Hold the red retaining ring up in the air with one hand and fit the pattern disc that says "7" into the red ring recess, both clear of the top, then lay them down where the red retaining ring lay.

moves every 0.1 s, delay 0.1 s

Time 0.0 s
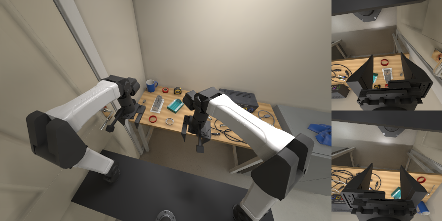C551 R531629305500600501403500524075 L454630327501600500403501524075

hold
L503501503501501500500
L507503508502501499500
L516507518505503497500
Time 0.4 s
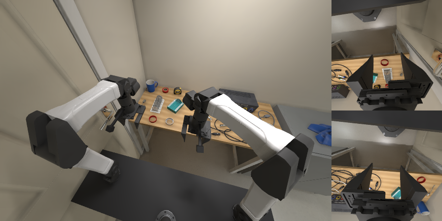C551 R532629305500600501403500524075 L454630327501600500403501524075

L526512531508505496500
L535516542511506494500
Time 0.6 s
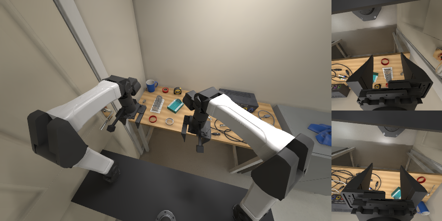C551 R532629305500600501403500524075 L456631329502600502403501526075

L541517548513507493500
L544518550514507493500
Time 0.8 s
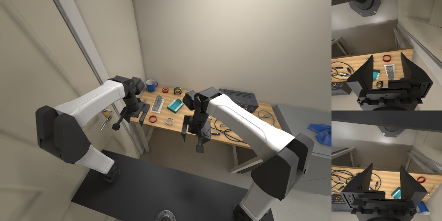C551 R532629305500600501403500524075 L460633335504600507404502529075

L545518551514508493500
L544518552514508493500
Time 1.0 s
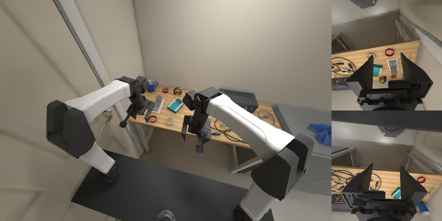C551 R532629305500600501403500524075 L467636343508599514406503533075

L544518552514508493500
L544518551514508493500
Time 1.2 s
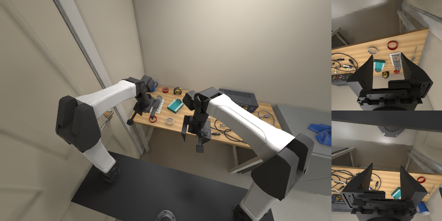C551 R532629305500600501403500524075 L474640351513597522407504538075

L545518551514508493500
L547519552514509493500
